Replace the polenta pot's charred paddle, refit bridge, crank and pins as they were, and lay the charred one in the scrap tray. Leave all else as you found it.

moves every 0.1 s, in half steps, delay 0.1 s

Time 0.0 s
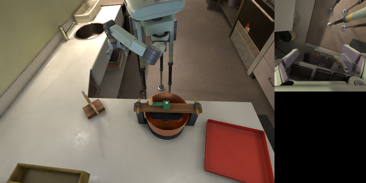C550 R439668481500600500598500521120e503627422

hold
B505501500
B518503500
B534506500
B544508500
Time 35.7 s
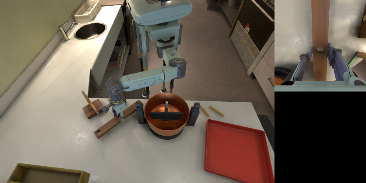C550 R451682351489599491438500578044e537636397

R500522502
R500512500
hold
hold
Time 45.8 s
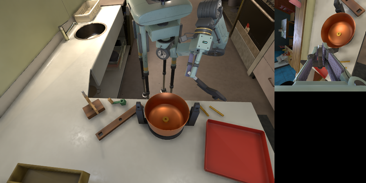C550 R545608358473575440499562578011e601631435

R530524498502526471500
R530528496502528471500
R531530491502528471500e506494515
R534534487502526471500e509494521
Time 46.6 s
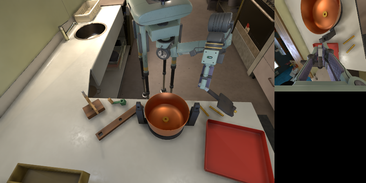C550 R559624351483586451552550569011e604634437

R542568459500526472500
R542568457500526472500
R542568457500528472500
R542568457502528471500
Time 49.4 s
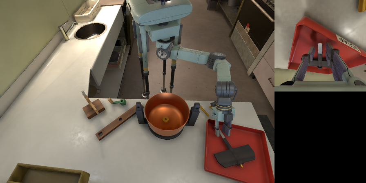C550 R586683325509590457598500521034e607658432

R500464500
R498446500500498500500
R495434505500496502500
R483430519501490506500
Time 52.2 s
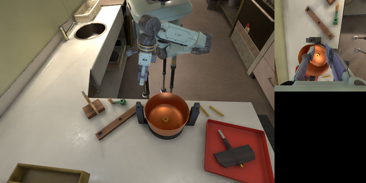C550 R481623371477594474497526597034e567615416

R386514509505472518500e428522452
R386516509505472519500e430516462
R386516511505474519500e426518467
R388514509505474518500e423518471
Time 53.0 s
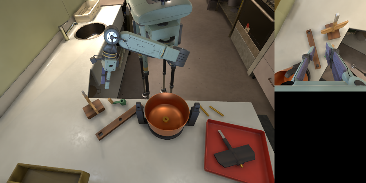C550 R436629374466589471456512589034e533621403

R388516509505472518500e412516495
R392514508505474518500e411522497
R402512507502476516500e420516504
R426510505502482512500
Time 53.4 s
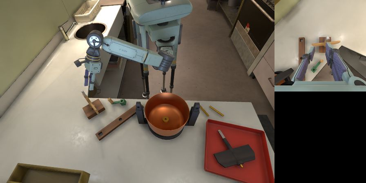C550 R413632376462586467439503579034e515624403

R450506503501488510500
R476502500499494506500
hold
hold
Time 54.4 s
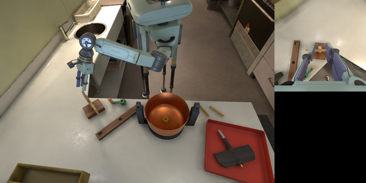C550 R406633377460585465434500576034e510625404

R495530493
R495540491500498502500
R495540493
R493536495500500500500
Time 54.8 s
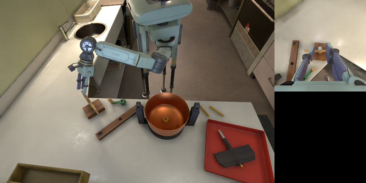C550 R405639375460585465434500575034e511628402

R493532495
R495520497
hold
hold
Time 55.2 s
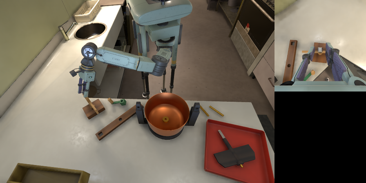C550 R404645375460585465434500575034e511630401

R500500500500500500466
R500500500
hold
hold
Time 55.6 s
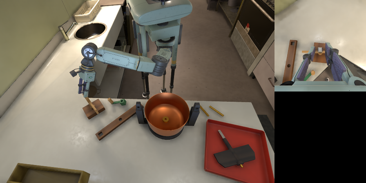C550 R404645375460585465434500575020e511630401

hold
hold
hold
hold
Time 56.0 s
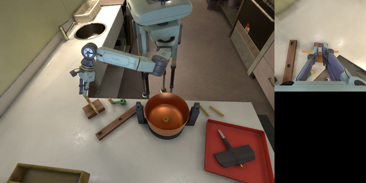C550 R404645375460585465434500575012e511630401

R500498500
R500484500
R500468500
R506458501500498500500
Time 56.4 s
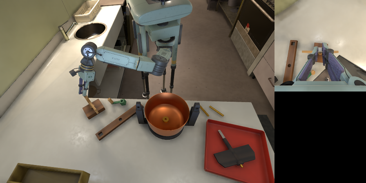C550 R404642374460585465434500575011e510629402

R518456501500496500500
R544460497500492500500
R570464496500488500500
R578470496500486500500
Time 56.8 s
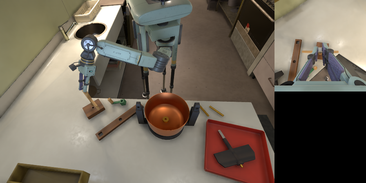C550 R415633374462585462429500571011e516624403

R570474496500486500500e550492497
R554482498500490500500
R536490499500492500500
R518494499
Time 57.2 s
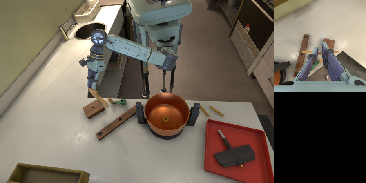C550 R425629374465585460424500565011e525623402

hold
hold
hold
hold
R516494498500498500500
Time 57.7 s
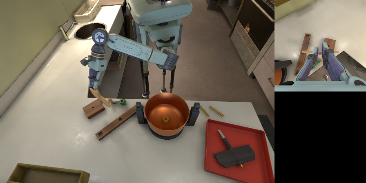C550 R425629374465585460424500565011e525622402

R534488497500494500500
R562478497502488500500
R580472496502484498500
R598466493500482498500
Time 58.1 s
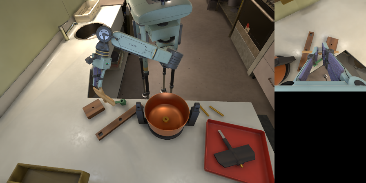C550 R440624373469585457418500558011e533620403

R602466493500482500500e566490510
R603466488500480500500e567494512
R605468484500480500500e563492515
R604470478500480498500
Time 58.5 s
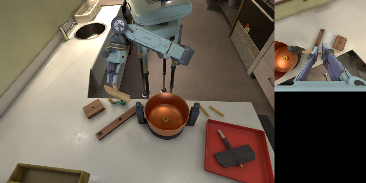C550 R461617370475585453411500546011e548619406

R605474472502478498500
R604476466502478500500
R600480463500480500500
R601482457500480500500e549504517
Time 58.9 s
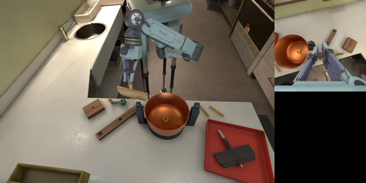C550 R483613363483585450405500533011e560618410

R600484453500480498500e543504516
R600484451500480498500e539504516
R596486453500480500500
R594486453500480500500
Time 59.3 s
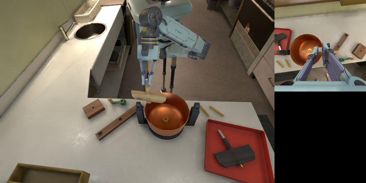C550 R501610354489585449402500520011e569618414

R587488457498482500500
R566500468498486498500
R547514477500490498500
R524536486500494500500
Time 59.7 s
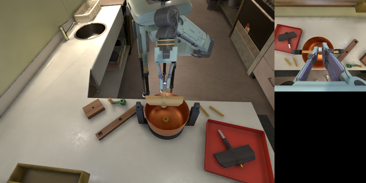C550 R516610347495585448401500510011e574619416

R509552495
R502564500e527542492
R500568502
R498572500e534528509
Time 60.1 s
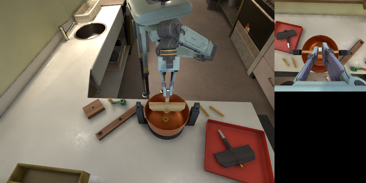C550 R517623346495585447400500509011e580627415

R500572500e535518517
R500558502e526520510
R500544502
R500524500
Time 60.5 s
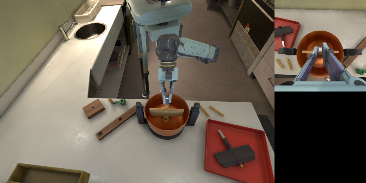C550 R517636346495585447400500509011e586632417

hold
hold
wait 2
R500502502
R500506502
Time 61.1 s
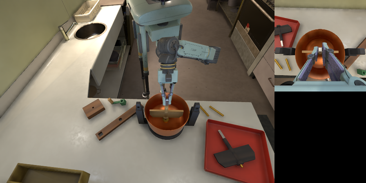C550 R517637347495585447400500509011e586632417

R500510500
R500510500
R500510500
R500510502
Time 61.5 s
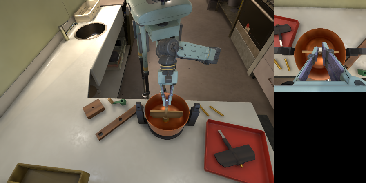C550 R517639346495585447400500509011e587634418

R500512500
R500512500
R500512500
R502510500
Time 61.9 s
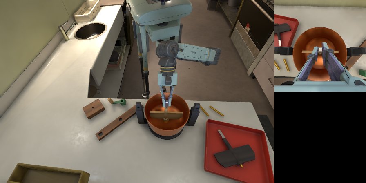C550 R517641346495585447400500509011e587635418

R500508500
hold
hold
R500500500
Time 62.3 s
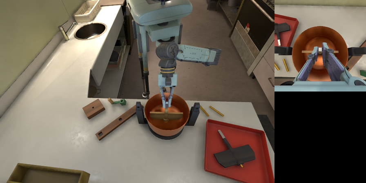C550 R517642346495585447400500509011e588635418

hold
hold
R500500500500500500522
hold
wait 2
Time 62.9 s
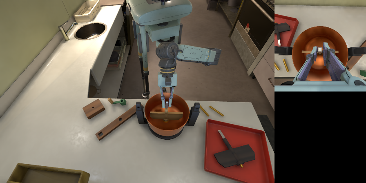C550 R517642346495585447400500509028e588635418

hold
hold
R500492502
R500476502
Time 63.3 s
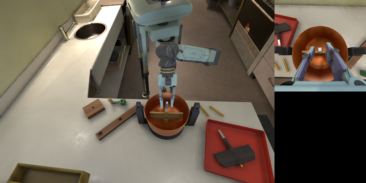C550 R517641347495585447400500509034e588635418

R501456504
R501442506
R498444510500502498528
R492460513502502498500
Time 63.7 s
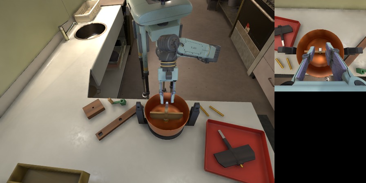C550 R517631348495585447400500509034e585629418

R480482525504506497500
R464502540506512497500e489500492
R446514557508518497500
R433522569511522494500
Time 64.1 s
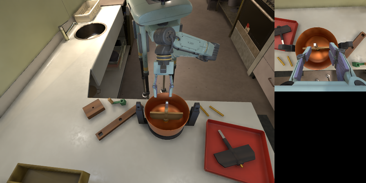C550 R508631358492587452402502519062e582628417

R422528572513526494500
R416536563513528494500
R412548546515530494500
R411558526515532492500e445520456
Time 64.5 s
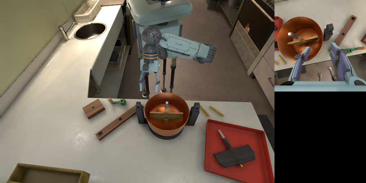C550 R493638369489591461407504536062e575628412

R411564503515532492500
R416570482513530494500
R424572467514526496500
R427572460512526496500
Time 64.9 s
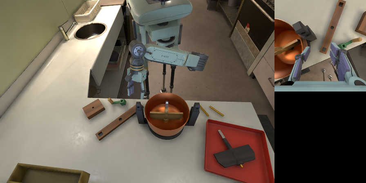C550 R475652366487595473417504556062e562633403

R429572456511526494500
R426574454511526494500
R431570456509524495500
R435566457510522497500
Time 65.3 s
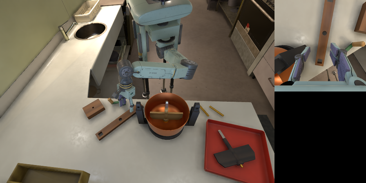C550 R460667358487598484429502571062e547640397

R444556464508520497500e435534484
R462540473504514497500
R477524483502508500500
hold
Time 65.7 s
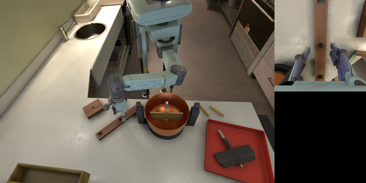C550 R451677352488599491438500578062e536645394

hold
R502498500498500500500
hold
R500500498
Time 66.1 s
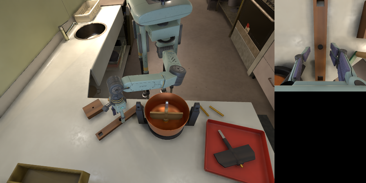C550 R451677352488599490438500578062e536645394

hold
hold
hold
Re502490502
Re507472507
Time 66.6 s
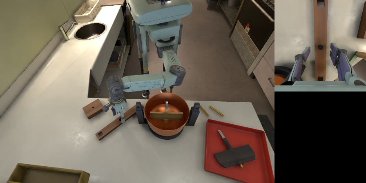C550 R451677351488599490438500578062e536644394

Re508458511
Re506454513
hold
hold
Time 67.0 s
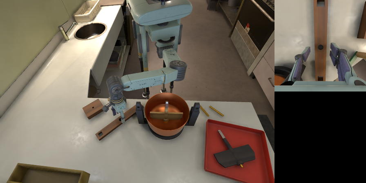C550 R451677351488599490438500578062e537637396

hold
R500510502
R500520502
R500530500
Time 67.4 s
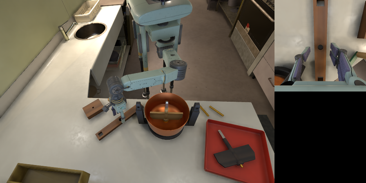C550 R451679352488599490438500578062e538638396

R500532500
R500530500
R500524500
R500514500
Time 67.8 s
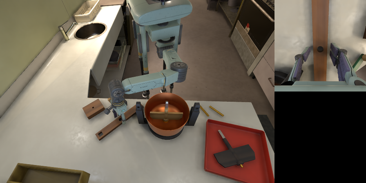C550 R451685352488599490438500578062e539641395

hold
hold
R500500500502500500472
hold
hold
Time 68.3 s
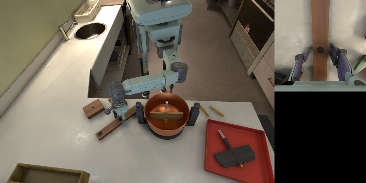C550 R451685352488599491438500578060e539641395

hold
hold
hold
hold
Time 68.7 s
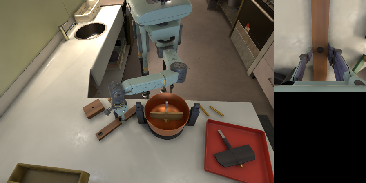C550 R451685352488599491438500578044e539641395

hold
R500498500
R500486500
R502468502
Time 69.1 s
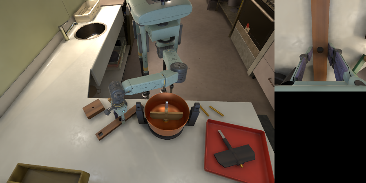C550 R451685352488599491438500578044e538640395

R511440506500502500500
R520422511498504500500
R524416513500506500500
R524426513500506500500
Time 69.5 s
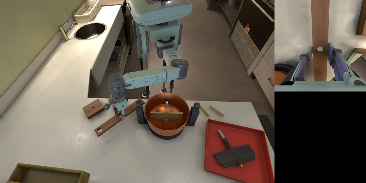C550 R455670353488599491440500580044e540634398

R518448509
R513466506500502500500
R507482503
hold
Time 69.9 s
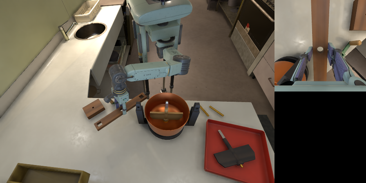C550 R457662355487599491441500581044e542630399

hold
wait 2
R507486503500502500500
R511468506500504500500
R522442511500504500500
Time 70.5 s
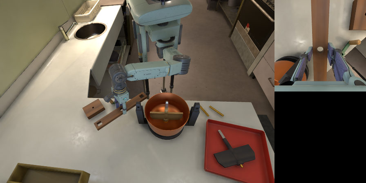C550 R458660355487599491442500582044e542629400

R528424514500506500500
R537410515500510500500
R545406514500512500500
R554414508500516500500
